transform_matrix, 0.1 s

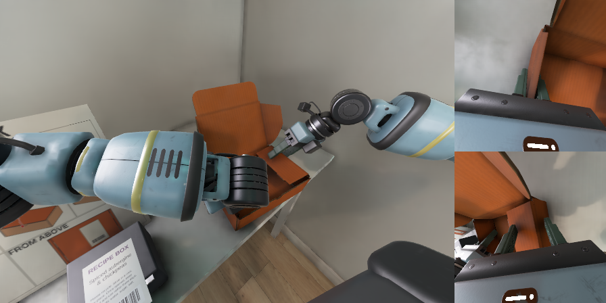R 519 -297 75, 31 46 -83, 17 -89 -43, 56. L 471 -85 19, 50 9 -86, 19 -98 1, 13. Base. Head -19 40. Camera 235 -27 391, 72 -25 -65, -33 -94 0
right matrix: 0.935 0.165 0.314 0.519 0.002 -0.887 0.461 -0.297 0.355 -0.430 -0.830 0.075; gripper: 0.056
left matrix: 0.846 0.195 0.496 0.471 0.174 -0.981 0.087 -0.085 0.504 0.013 -0.864 0.019; gripper: 0.013
base: 0.000 0.000 0.000
head: -0.334 0.706

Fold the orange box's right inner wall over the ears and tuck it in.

right matrix: 0.900 0.173 0.399 0.520 0.032 -0.942 0.335 -0.297 0.434 -0.289 -0.854 0.060; gripper: 0.053
left matrix: 0.827 0.201 0.525 0.475 0.171 -0.980 0.106 -0.084 0.536 0.002 -0.844 0.004
